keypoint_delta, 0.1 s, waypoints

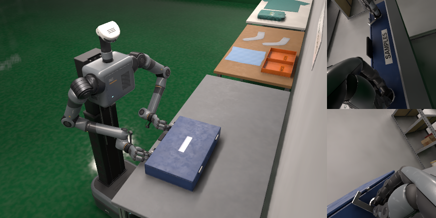R -112 1191 1175, 96 20 -18, -10 -36 -93, 4, tips 16 35 123, 24 54 124, 6 58 125, -13 41 58. L 13 1189 1428, 96 20 -18, 9 36 93, 5, tips 17 -34 123, 24 -57 125, 6 -54 123, -13 -41 58. Base. Camera 1237, -1 59 81, 100 2 0

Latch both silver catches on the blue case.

R500509497505476502503494508t503524490i499488495m500489494r500500499 L501512498506473504504491510t503475489i499515494m500509495r500499500 B500500501
